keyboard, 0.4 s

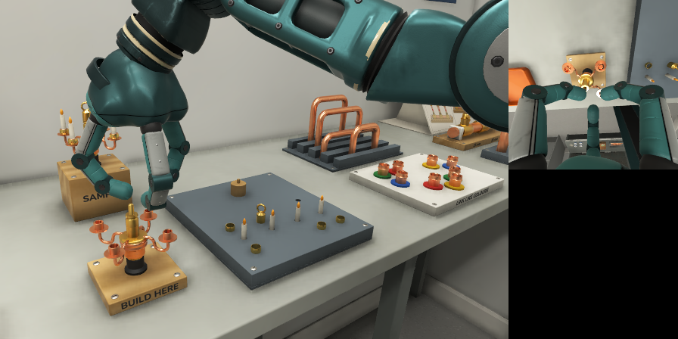R -115 192 394, -1 100 0, 100 1 2, 25, tips 0 -20 136, 18 10 136, -18 10 136. Camera 286, 1 36 93, 100 -4 0

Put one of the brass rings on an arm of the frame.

> d61 f24 w17 e4
